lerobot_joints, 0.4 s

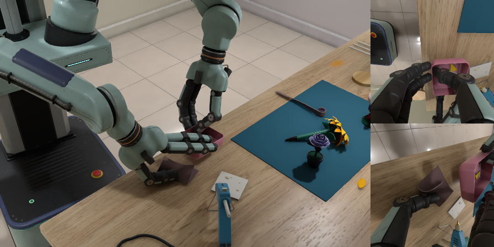R joints -5 74 27 56 -39 53 -67, 761 136 9, 12 50 -86, 14 85 51, 93, tips 0 5 166, 15 122 159, -15 121 160. L joints -8 43 -27 87 8 57 151, 676 263 57, 11 -31 -94, 97 24 3, 0, tips 0 10 176, 15 -11 178, -15 -11 178. Torso joints 402. Camera 1375 -238 745, -65 43 -62, 55 84 1
{"right_j1.pos": -5.2, "right_j2.pos": 73.6, "right_j3.pos": 27.3, "right_j4.pos": 56.1, "right_j5.pos": -39.0, "right_j6.pos": 52.9, "right_j7.pos": -66.9, "right_grip.pos": 61, "right_thumb_x.pos": 0.0, "right_thumb_y.pos": 5.3, "right_thumb_z.pos": 165.6, "right_index_x.pos": 15.2, "right_index_y.pos": 121.6, "right_index_z.pos": 159.1, "right_middle_x.pos": -15.2, "right_middle_y.pos": 120.8, "right_middle_z.pos": 160.5, "left_j1.pos": -7.9, "left_j2.pos": 42.8, "left_j3.pos": -26.9, "left_j4.pos": 87.2, "left_j5.pos": 8.4, "left_j6.pos": 57.0, "left_j7.pos": 151.0, "left_grip.pos": 0, "left_thumb_x.pos": 0.0, "left_thumb_y.pos": 10.4, "left_thumb_z.pos": 176.5, "left_index_x.pos": 15.2, "left_index_y.pos": -10.7, "left_index_z.pos": 177.9, "left_middle_x.pos": -15.2, "left_middle_y.pos": -10.8, "left_middle_z.pos": 178.3, "t1.pos": 401.8}

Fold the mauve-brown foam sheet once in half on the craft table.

{"right_j1.pos": -7.4, "right_j2.pos": 74.4, "right_j3.pos": 26.9, "right_j4.pos": 55.4, "right_j5.pos": -39.0, "right_j6.pos": 52.2, "right_j7.pos": -64.9, "right_grip.pos": 62, "right_thumb_x.pos": 0.0, "right_thumb_y.pos": 4.0, "right_thumb_z.pos": 166.7, "right_index_x.pos": 15.2, "right_index_y.pos": 121.7, "right_index_z.pos": 159.0, "right_middle_x.pos": -15.2, "right_middle_y.pos": 125.5, "right_middle_z.pos": 155.8, "left_j1.pos": -7.6, "left_j2.pos": 42.3, "left_j3.pos": -26.7, "left_j4.pos": 87.1, "left_j5.pos": 8.5, "left_j6.pos": 57.7, "left_j7.pos": 150.6, "left_grip.pos": 0, "left_thumb_x.pos": 0.0, "left_thumb_y.pos": 3.5, "left_thumb_z.pos": 173.3, "left_index_x.pos": 15.2, "left_index_y.pos": -5.0, "left_index_z.pos": 176.0, "left_middle_x.pos": -15.2, "left_middle_y.pos": -4.4, "left_middle_z.pos": 175.5, "t1.pos": 401.8}
